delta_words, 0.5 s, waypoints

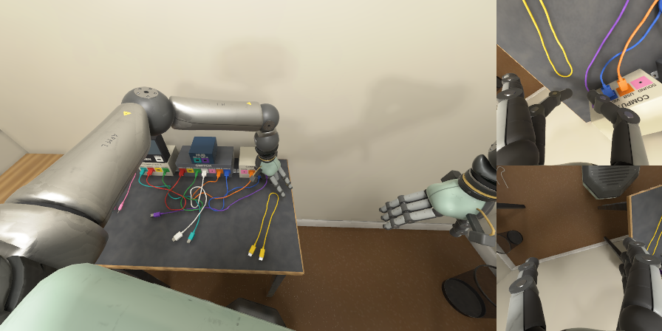R 412 427 194, 0 100 0, -97 0 26, 126, tips 0 -75 145, 23 74 147, 0 74 147, -23 74 147. L 78 603 465, 10 99 10, -75 1 66, 22, tips 0 21 144, 23 -93 137, 0 -18 146, -23 -92 138. Base. Camera 703, 0 75 67, 100 0 0

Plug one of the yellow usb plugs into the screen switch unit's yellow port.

R away 1 tipaway 0i500500500m500500500r500500500 L left 6 down 4 near 70 cw 51 tipright 1 open 2t500501500i500490492m500499500r500490492 B500500500
